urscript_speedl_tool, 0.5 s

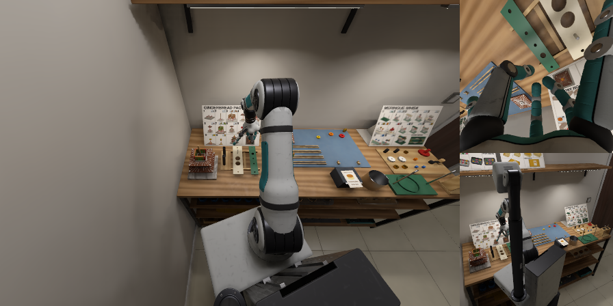R 142 711 667, 17 98 -8, 6 7 100, 21, tips 0 -19 147, 111 -36 131, 11 15 146, -11 15 146, -113 -36 129. Base. Camera 1761, 0 79 62, 100 0 0

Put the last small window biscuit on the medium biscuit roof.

speedl(in_tool([-0.212, 0.019, 0.117, 0.01, -0.01, 0.01]), a=5)
rq_move(221)
set_thumb([0.000, 0.000, 0.000])
set_index([0.000, 0.000, 0.000])
set_middle([0.000, 0.000, 0.000])
set_ring([0.000, 0.000, 0.000])
set_little([0.000, 0.000, 0.000])
set_base([0.000, 0.000, 0.000])
